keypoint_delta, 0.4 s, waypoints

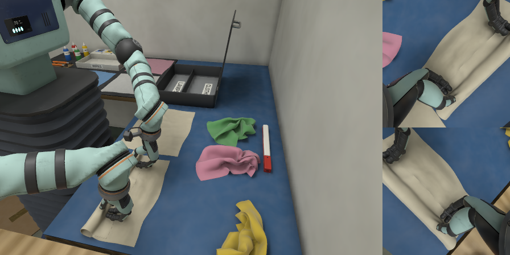R -214 499 343, -73 66 17, 65 75 -14, 11, tips 13 28 105, 18 51 105, 4 52 105. L -174 500 516, -73 67 17, -65 -75 15, 11, tips 13 -28 104, 18 -51 105, 4 -52 105. Base. Camera 527, 0 58 81, 100 0 0

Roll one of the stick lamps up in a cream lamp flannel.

R495488501504509498525522494t500494500i500506500m500506500 L495487502505510498527522494t500507500i500494500m500495500
